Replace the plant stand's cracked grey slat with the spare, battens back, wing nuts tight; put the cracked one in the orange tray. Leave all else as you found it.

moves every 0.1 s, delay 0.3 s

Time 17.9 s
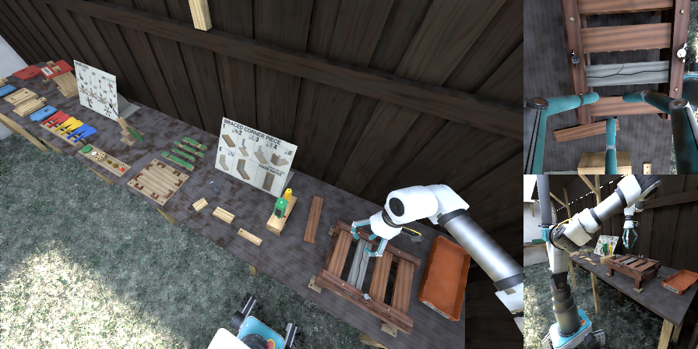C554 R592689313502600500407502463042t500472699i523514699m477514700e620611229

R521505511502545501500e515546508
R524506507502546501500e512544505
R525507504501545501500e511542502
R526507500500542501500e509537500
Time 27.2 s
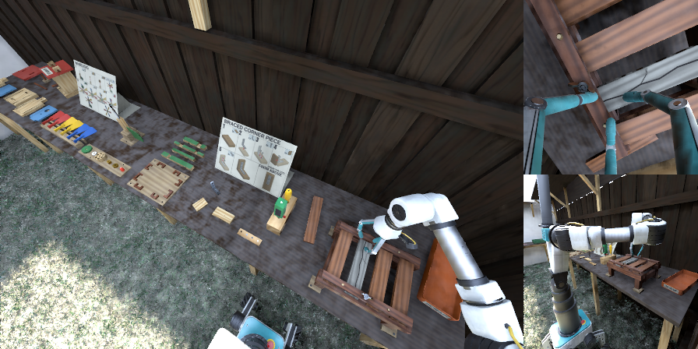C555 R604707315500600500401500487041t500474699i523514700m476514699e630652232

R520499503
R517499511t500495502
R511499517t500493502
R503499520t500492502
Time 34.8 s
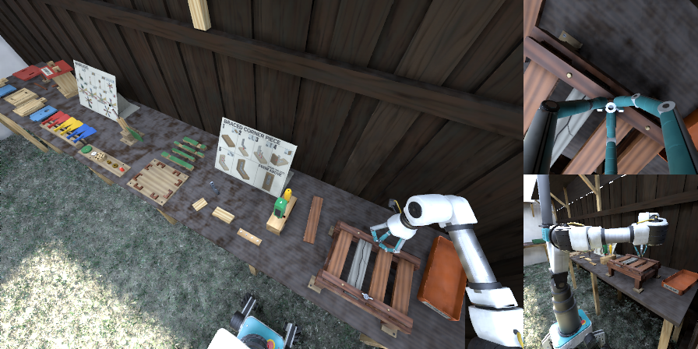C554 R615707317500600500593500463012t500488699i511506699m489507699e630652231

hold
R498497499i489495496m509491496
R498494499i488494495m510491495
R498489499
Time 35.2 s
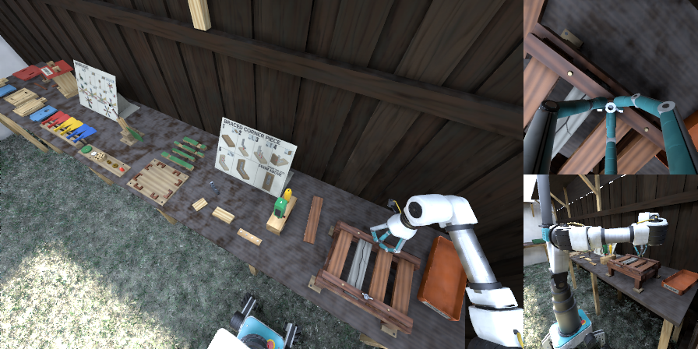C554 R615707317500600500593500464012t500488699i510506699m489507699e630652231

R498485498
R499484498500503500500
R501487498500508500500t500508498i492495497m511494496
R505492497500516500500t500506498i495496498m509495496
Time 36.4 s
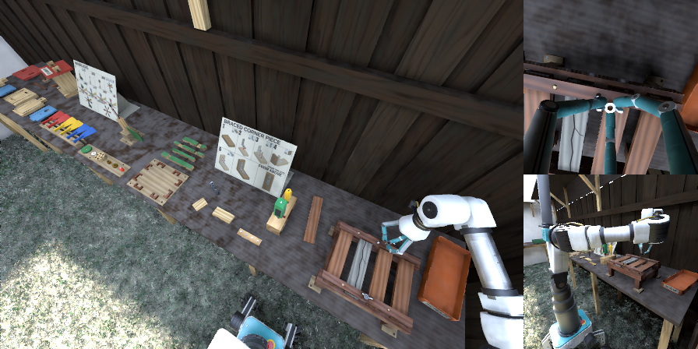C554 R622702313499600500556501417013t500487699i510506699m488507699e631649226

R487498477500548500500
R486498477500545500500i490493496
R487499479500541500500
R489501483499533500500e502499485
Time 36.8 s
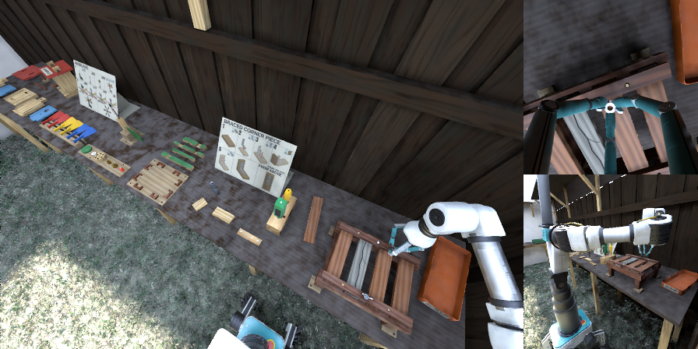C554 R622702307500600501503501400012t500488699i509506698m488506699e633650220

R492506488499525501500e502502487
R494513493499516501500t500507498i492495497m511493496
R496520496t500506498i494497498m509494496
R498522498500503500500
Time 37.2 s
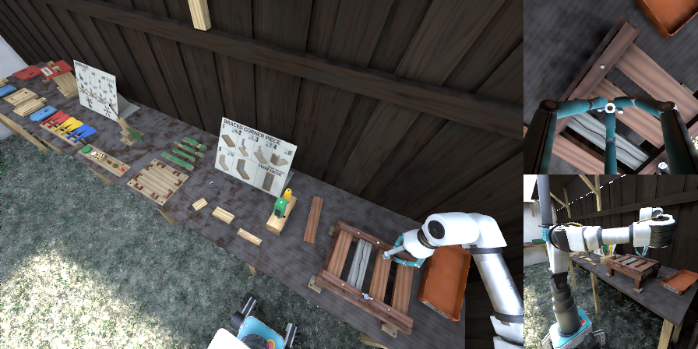C554 R619702301500600500458501409012t500488699i509505698m488507699e634650215

R498518499
R499511499i494496498
R499505500
hold
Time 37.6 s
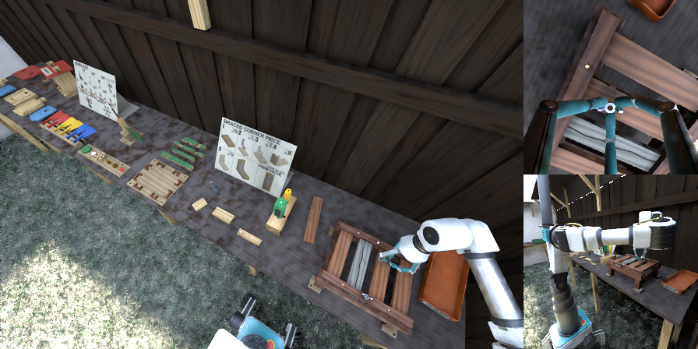C554 R618709299500600500448500414013t500487699i510506699m488507698e634653213

hold
hold
hold
hold
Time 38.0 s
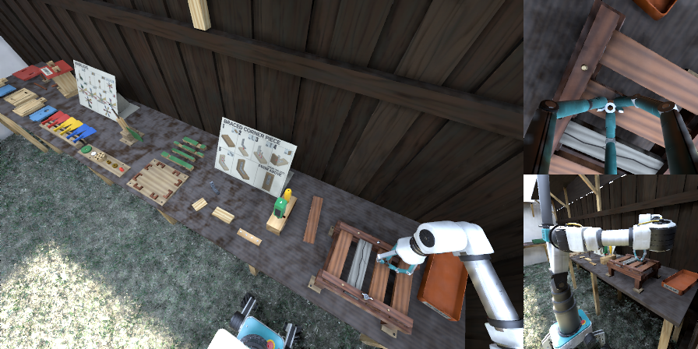C554 R618711299500600500448500414013t500487699i510506699m488507698e634654213

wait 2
Rt500503499i497498499m505497498
Rt500501500i500500501m500500501
R499498500t500499500i501501500m499500500
R499497500t500498500i502501500m499501500
R499493500t500498500i503501500m499501499
R498488499t500497500i503501500m498501500
R497479499500501500500t500491500i509505500m492504500
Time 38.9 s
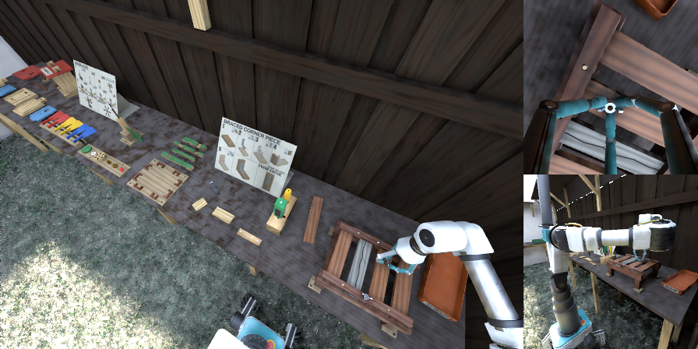C554 R618711299500600500448500414016t500486699i511506699m486507699e634654213

R496474497500502500500t500497500i504502500m497502500
R491476493500507500500t500494500i507504500m494504500
R485483486500513499500t500494500i505503500m495503500
R477490477500522499500m495503501
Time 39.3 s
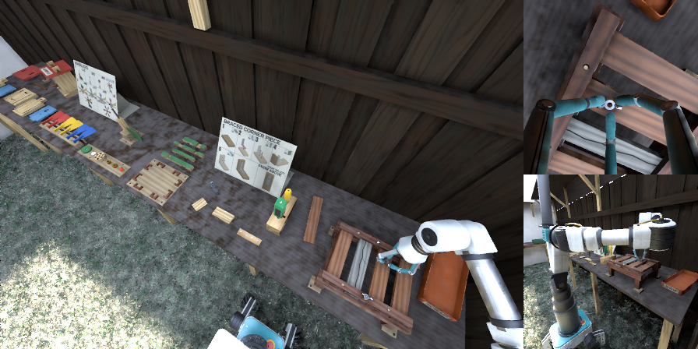C554 R618707299500600500448500415028t500479699i517510699m482510699e634652213

R470494470500529500500i503502500
R463496463500536500500
R459498459500541501500e500497472
R458498458499542501500
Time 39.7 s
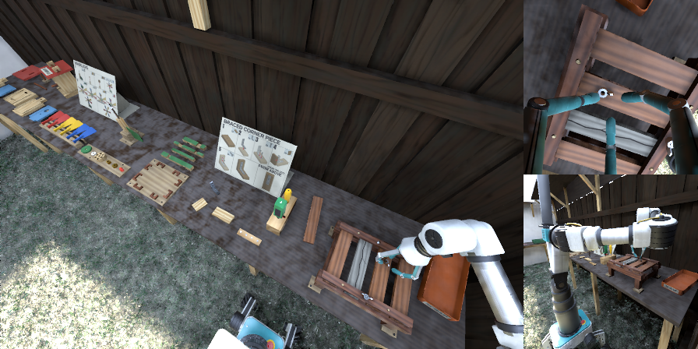C554 R612701294501600501433501425041t500473699i523513699m476514699e634651209

R459498460499540501500
R465499466499534501500
R472499473499528501500
R479498481499520501500
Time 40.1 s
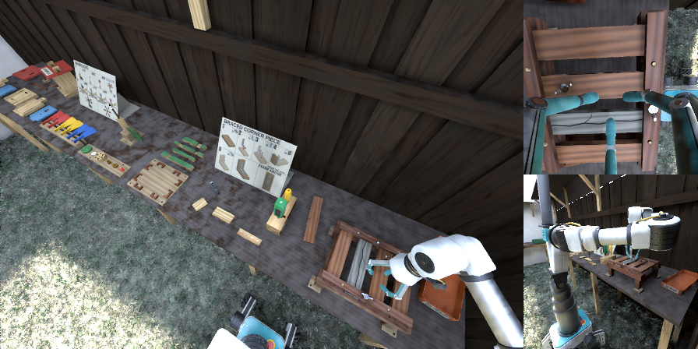C554 R599701281501600501407501464043t500473699i524514699m476514700e635650201

R486498488500513500500
R492499494500507500500
R496499497
hold
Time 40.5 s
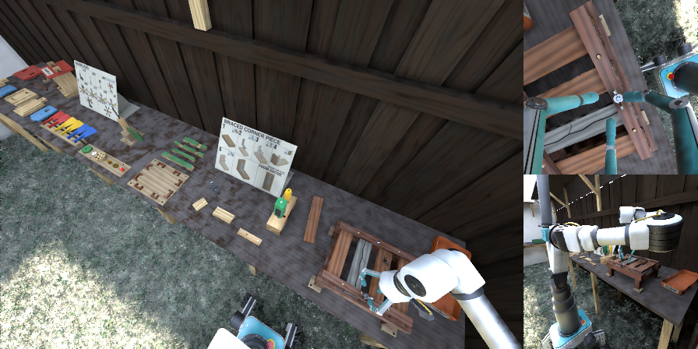C554 R591701272501600500400501495043t500473699i524514699m476514700e634650198

hold
hold
R498502500
R498506500500499500500
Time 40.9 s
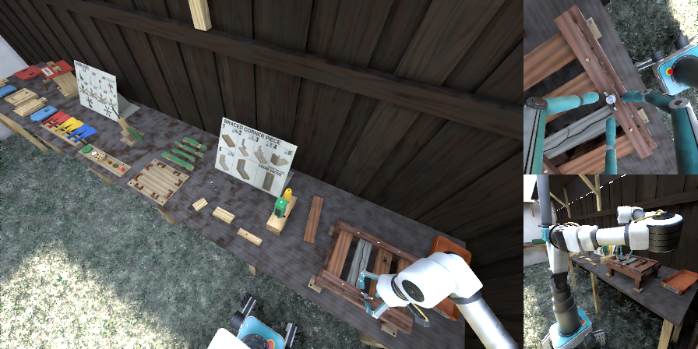C554 R589701271500600500400500499043t500473699i524514699m476514700e634650198

R498513499500498500500
R499517499500498500500t500502500i498499500m503498500
R499516499500498500500t500507500i493496500m508496500
R499512500t500511500i490494500m511494500
Rt500511500i490494500m510494500
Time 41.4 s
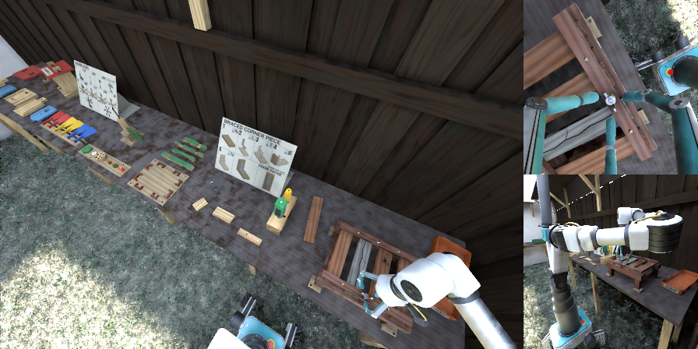C554 R589704270500600500400500498043t500473699i524514699m476514700e634651197

Rt500501500i497499499m503498499
R499500499500501500500t500506498i492496497m509495496
Rt500509497i488493496m513493495
Rt500511497i488493496m514492495
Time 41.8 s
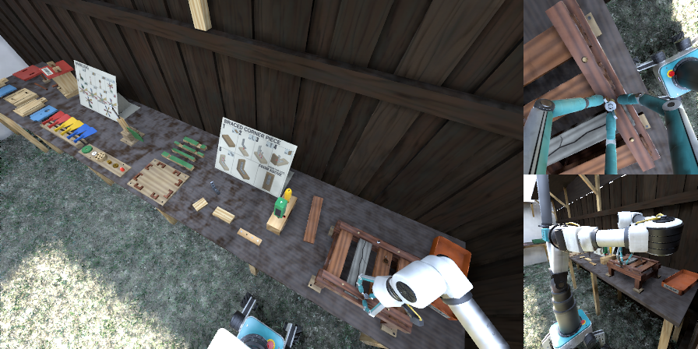C554 R589708271500600500400500496018t500485699i513508699m487508700e634652196

Rt500505499i492495498m510495498
R499499500500501499500
hold
R499499500500501500500t500506499i491495497m511495496
R499499499500497500500t500507498i489494496m512494495
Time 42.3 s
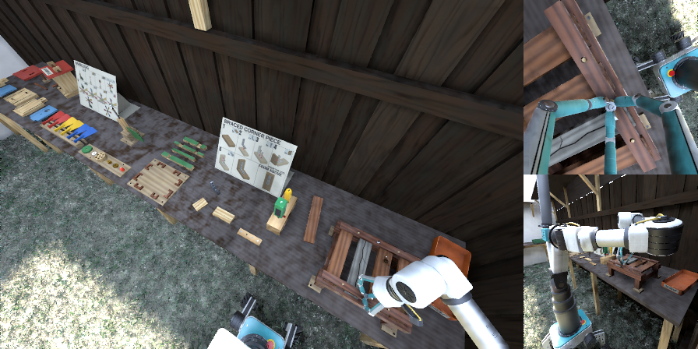C554 R590709270500600500400500497013t500487698i511506698m489506699e634653196

R499499499500479500500t500508498i487493495m513493495
R498499499500459500500t500506498i489493496m512494496
R498499499500444500500t500507497i488492495m514494494e500502495
R499499500500438500500t500505498i491493496m513498496
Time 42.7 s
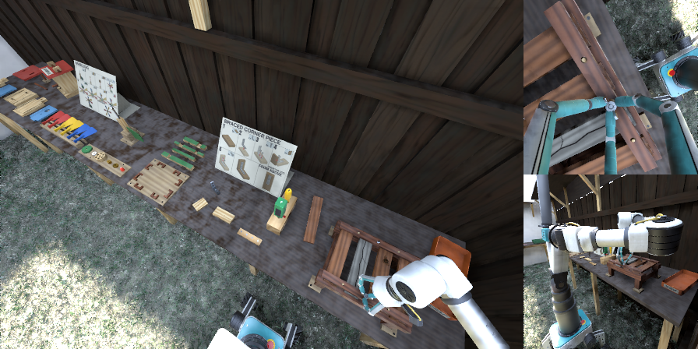C554 R590709270500600500400500495013t500487698i511507699m489506699e635653196

R499499500500436500500t500504499i494494497m512501497
R499499500500439499500
R499499499500457499500i494493497m512501496
Ri493493497m513500496
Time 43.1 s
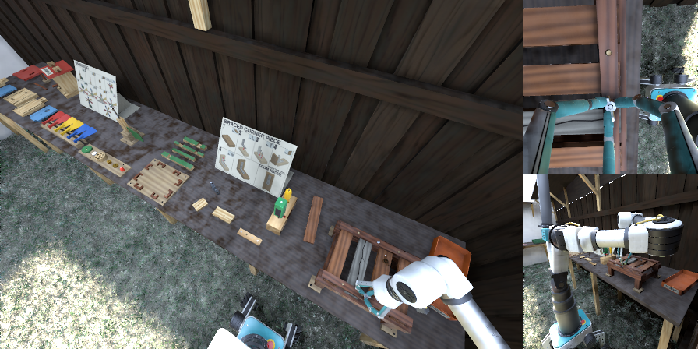C554 R590709270500600500423500436013t500487698i510507698m488503699e635653196

R499499499500492500500t500505498i491492496m515499495
Rt500507498i489492496m516498495
Ri489492495
Rm517499495
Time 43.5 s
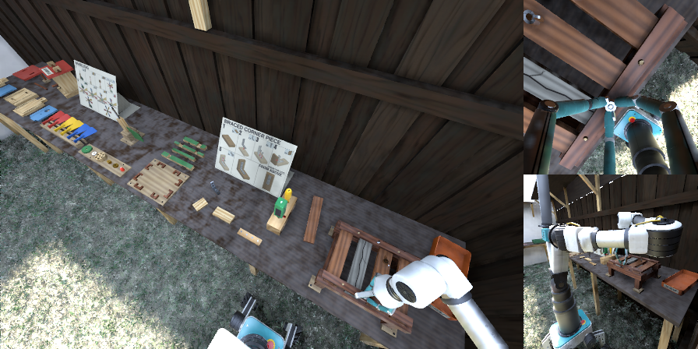C554 R590709270500600500460500408013t500487698i511507698m488505699e635654196

Rt500503499i494496498m508499498
Rt500499500i500500501m500499500
R499498499i501500500m499500500e500497494
R498497500t500498500i502501500m499501500
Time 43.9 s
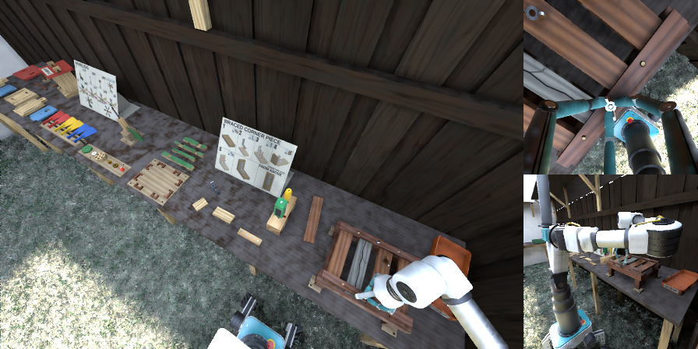C554 R590709270500600500461500408012t500487698i511506698m488505699e635654196

R498497500t500498500m499502500
R498497500t500497500i503502500m498502500
R499497500t500491500i508504500m492507500
R499496500t500490501i510505501m490509500
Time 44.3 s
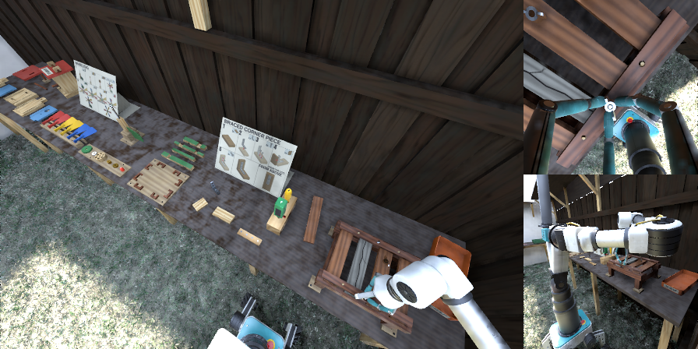C554 R590708270500600500461500408017t500485699i512507699m486505699e635653196

R494497498t500492501m493506500
R487498496i504503500
R483499492t500498500i502501500
R483499489
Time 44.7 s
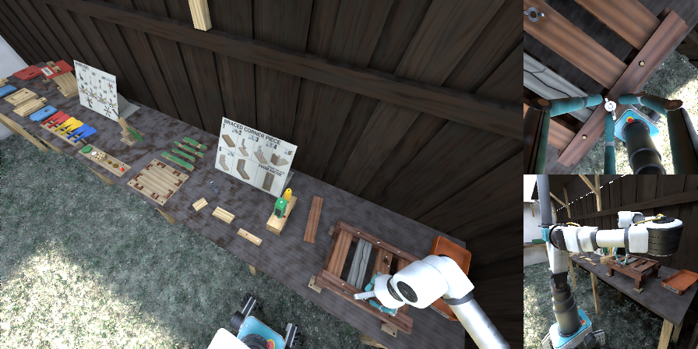C554 R590707270500600500461500408037t500475699i521512699m478512699e635653196

R485499486
R485498485
R488498484
R494498482m500501500
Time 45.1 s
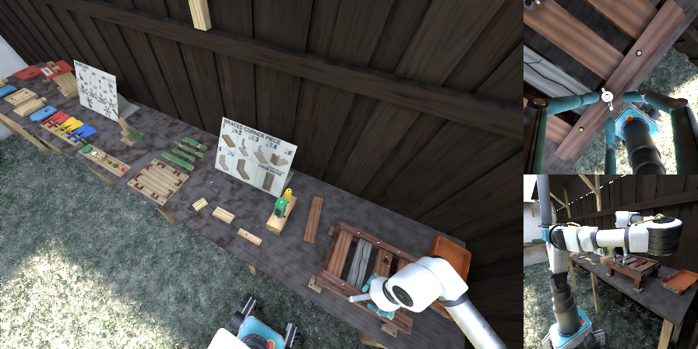C554 R585707267500600500461500408042t500473699i523513699m476513699e635653196

R503499481
R510499483
R516499488t500503500
R519499496
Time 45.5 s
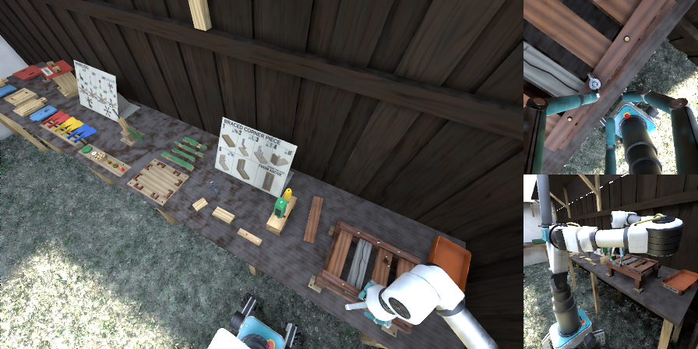C554 R582707262500600501461501408043t500471700i524513699m476514699e634653192

R520499504
R516499512
R509499518
R501499522t500497500
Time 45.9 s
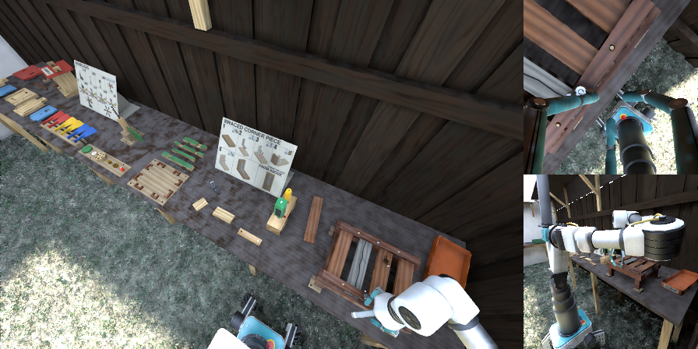C554 R588707259500600500461500408041t500475699i524513699m476514699e633653185

R493499520t500495500
R486499517t500494501
R480499510t500494501e502497516
R476498502t500496501
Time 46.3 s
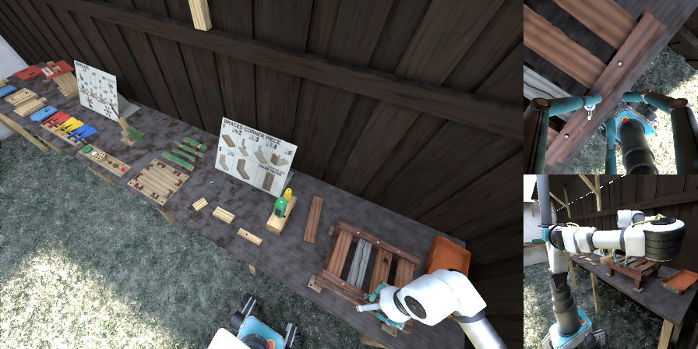C554 R591707265500600500461500408039t500477699i524513699m476514699e634653191

R477498493
R481498485t500501500
R489499481t500504499
R497498478t500505499
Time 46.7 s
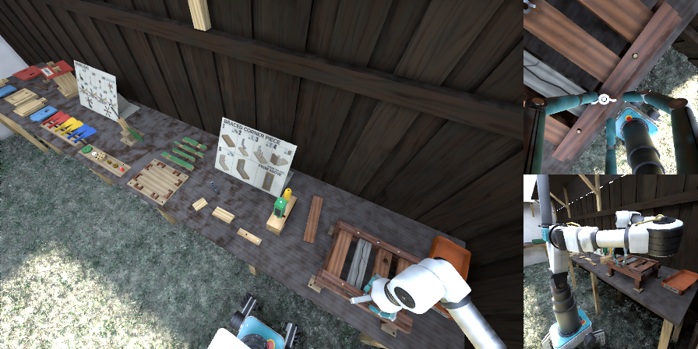C554 R585707268500600500461500408045t500468700i524513699m476514699e634652197

R505498480t500507499
R513499484t500507499
R518499492t500506499
R520499500t500504499
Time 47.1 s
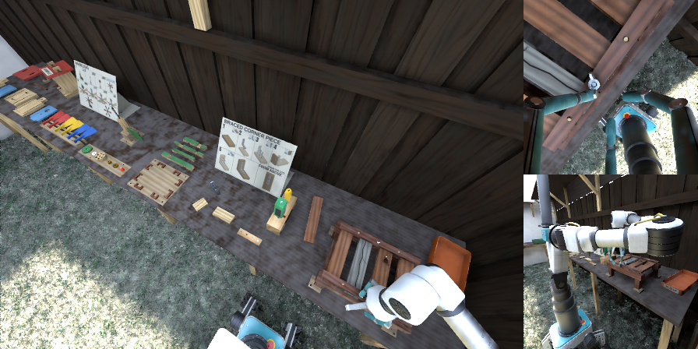C554 R582707261500600501461501408045t500468700i524513699m476514699e634653191

R518499508t500502500
R513499515t500499500
R506499519t500497501
R498499521t500495501
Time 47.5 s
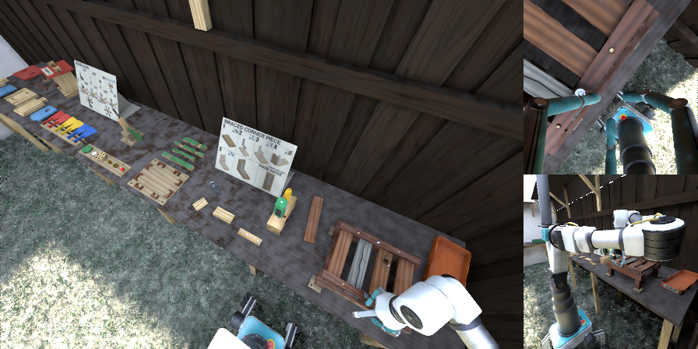C554 R588707259500600500461500408039t500477698i524513699m476514699e633653185

R490499519t500493502
R483499514t500492502
R477499507t500492502
R475499498
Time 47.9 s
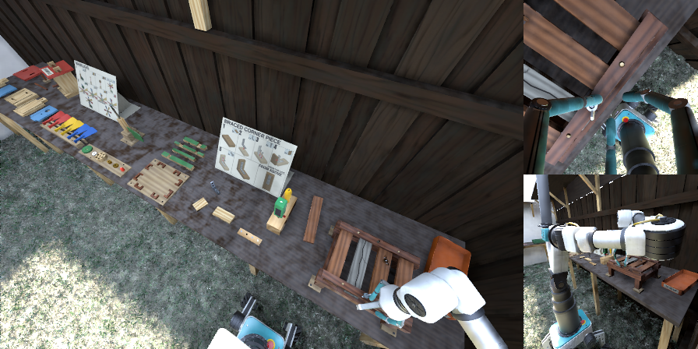C554 R590707265500600500461500408038t500479698i524513699m476514699e634653192

R478498490e500497497
R484498483t500502499
R493498479t500504499
R501498478t500506499
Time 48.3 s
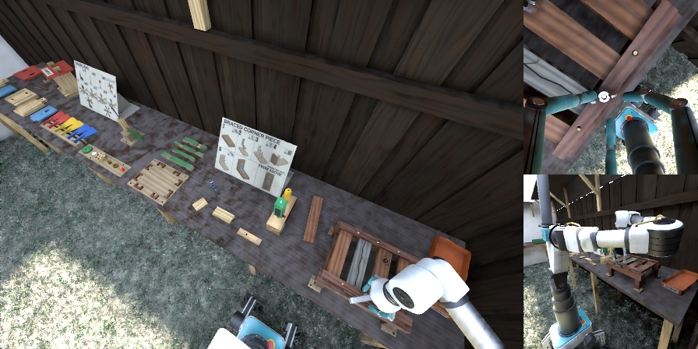C554 R584707267500600500461500408045t500467701i524513699m476514699e634653197

R509498482t500507499
R515499487t500508498
R519499495t500506499
R520499504t500504499
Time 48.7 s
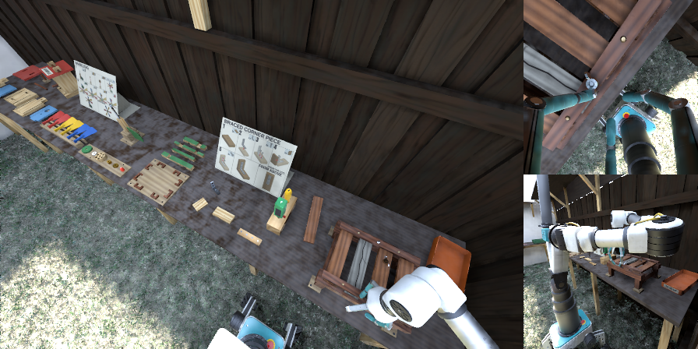C554 R583707261500600501461501408045t500468700i524513699m476514699e634653190

R517499511
R511499518t500498500
R502499521t500496501
R494499521t500494501
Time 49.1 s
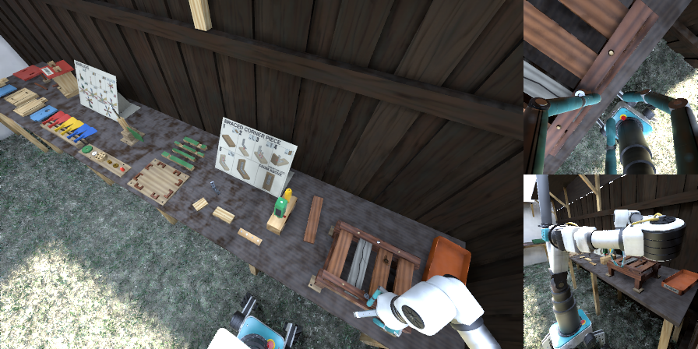C554 R589707260500600500461500408038t500478698i524513699m476514699e633653186

R486499517t500493502
R480499511t500491502
R476499503t500494502
R476498494
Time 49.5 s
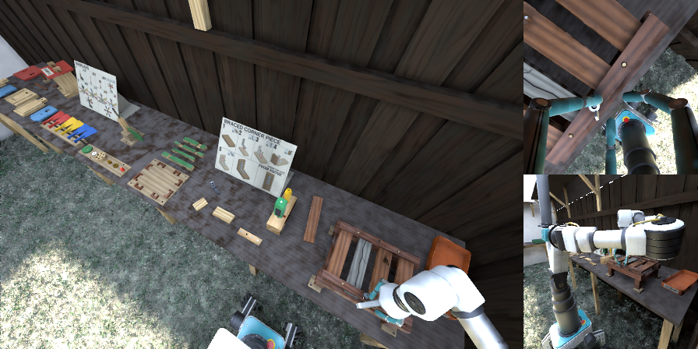C554 R590707266500600500461500408039t500477698i524513699m476514699e634653193

R481498486
R488498481t500503499
R496499479t500505499
R504499479t500507498
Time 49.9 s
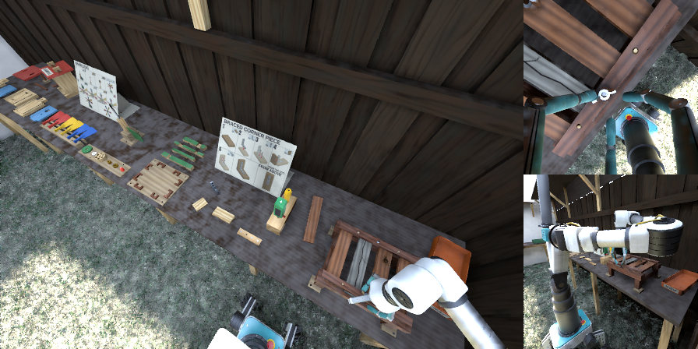C554 R583707267500600500461500408046t500467701i524513699m476514699e634653197

R512499483t500508498
R518499490
R520499499t500504499
R519498509t500502500
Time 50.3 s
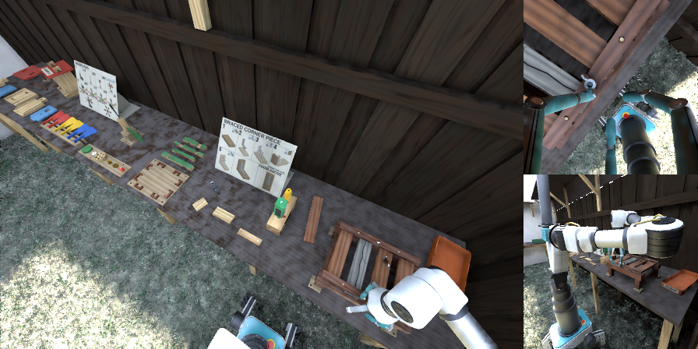C554 R583707260500600500461500408044t500470700i524513699m476514699e634653189

R513499515e501498502
R505502516t500497501
R500500510
R498494500t500493502
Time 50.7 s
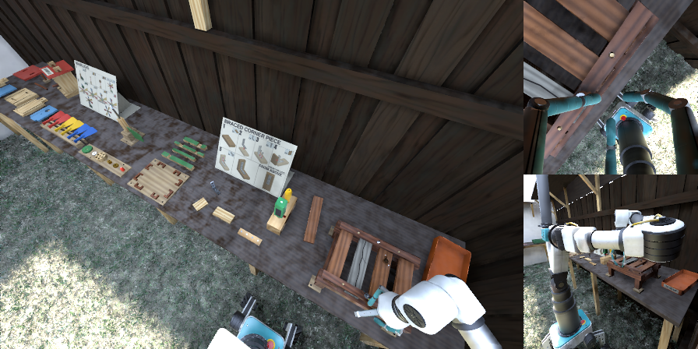C554 R590706261500600500461500408039t500478698i524513699m476514699e634654187

R498486500t500492502
R497480510t500493502
R495482520t500495501
R495493524t500495501
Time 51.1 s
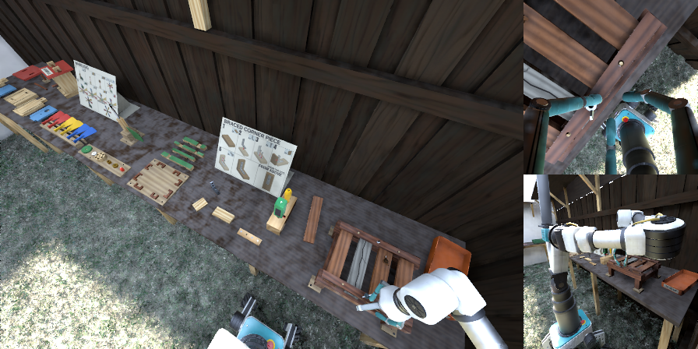C554 R590706263500600500461500408040t500476699i524513699m476514699e633652188

R496500519t500499500
R497502510t500502499
Rt500503499
hold
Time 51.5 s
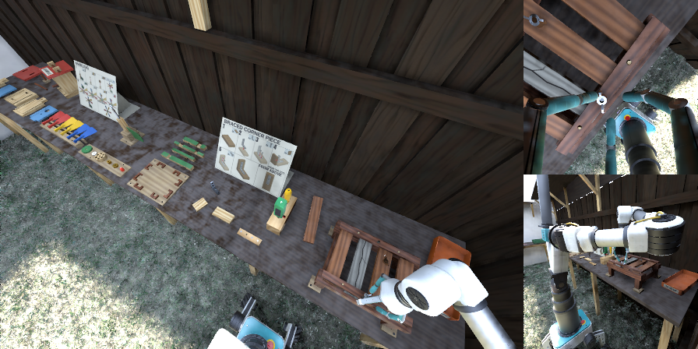C554 R589701268500600500461500408044t500469700i524513699m476514699e634651197

hold
R499500500500502500500
R499501500500504500500
R499503500500508500500
R498505499500512500500
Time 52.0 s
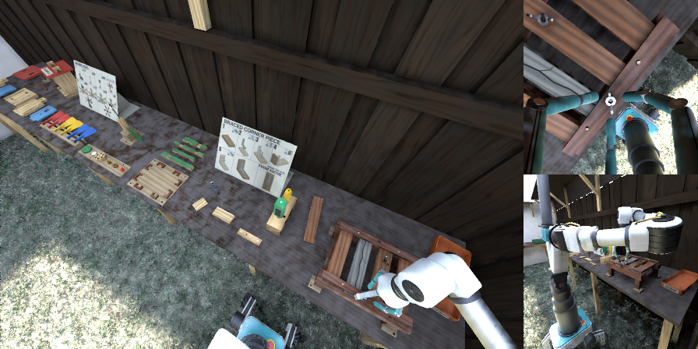C554 R589702270500600500461500408042t500472700i524513699m476514699e634651198

R498507499500516500500
R498509500500519500500
R499509500500519500500
R499508500500517499500t500503500i498499500m502499500
